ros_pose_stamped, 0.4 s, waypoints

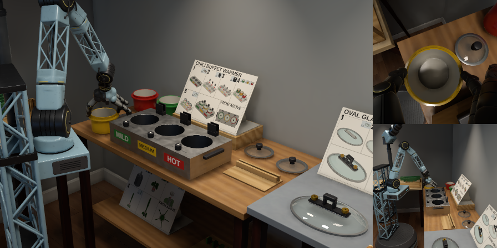R 413 453 109, 6 47 -88, 99 -14 0, 129, tips 0 -79 177, 30 123 158, 0 73 178, -30 126 156. Base. Camera -287 -1910 1066, 41 82 -39, 90 -44 0
pose: {position: {x: 0.4133, y: 0.4525, z: 0.1087}, orientation: {x: -0.732, y: -0.637, z: -0.182, w: 0.160}}
gripper: {position: 0.1291}
thumb: {thumb_x: 0.0000, thumb_y: -0.0795, thumb_z: 0.1769}
index: {index_x: 0.0303, index_y: 0.1234, index_z: 0.1581}
middle: {middle_x: 0.0000, middle_y: 0.0729, middle_z: 0.1782}
ring: {ring_x: -0.0303, ring_y: 0.1256, ring_z: 0.1562}
base: {forward: 0.0000, left: 0.0000, turn_left: 0.000}

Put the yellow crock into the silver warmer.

pose: {position: {x: 0.4134, y: 0.4517, z: 0.1199}, orientation: {x: -0.731, y: -0.638, z: -0.183, w: 0.158}}
gripper: {position: 0.1145}
thumb: {thumb_x: 0.0000, thumb_y: -0.0433, thumb_z: 0.1793}
index: {index_x: 0.0303, index_y: 0.1252, index_z: 0.1562}
middle: {middle_x: 0.0000, middle_y: 0.0152, middle_z: 0.1724}
ring: {ring_x: -0.0303, ring_y: 0.1265, ring_z: 0.1556}
base: {forward: 0.0002, left: 0.0000, turn_left: 0.000}
